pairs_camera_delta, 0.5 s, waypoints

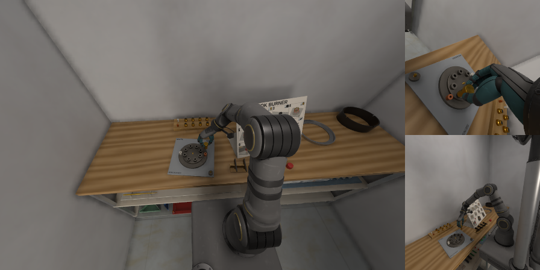R 18 46 703, 1 65 76, -99 10 -7, 17, tips 13 24 104, 20 54 105, 4 53 106. Base. Camera 693, 0 -65 -76

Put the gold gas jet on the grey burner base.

position x=-75 y=+28 z=+35 rotation rx=-0.2 ry=-9.3 rz=-10.0 grip=-15 thumb thumb_x=+2 thumb_y=+19 thumb_z=-7 index index_x=-2 index_y=-10 index_z=-3 middle middle_x=+0 middle_y=-10 middle_z=-4 | base forward=+0 left=+0 turn_left=+0.0
